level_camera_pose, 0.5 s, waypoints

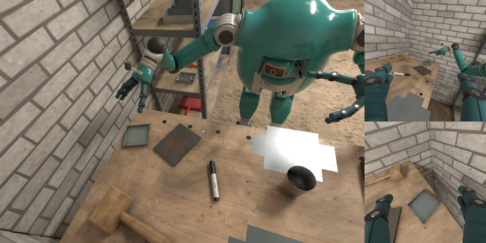R -274 487 491, -53 52 -67, -72 14 68, 126, tips 0 -75 146, 12 74 147, -12 74 147. L 331 410 367, -100 7 2, 1 -13 99, 126, tips 0 75 145, 12 -74 147, -12 -74 147. Camera 640, -11 79 61, 99 14 0
R432622373447552433428514568126t500500500i500500500m500500500 L583602342400507502501487599126t500500500i500500500m500500500

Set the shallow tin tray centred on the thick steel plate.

R442627365437567461454508588126
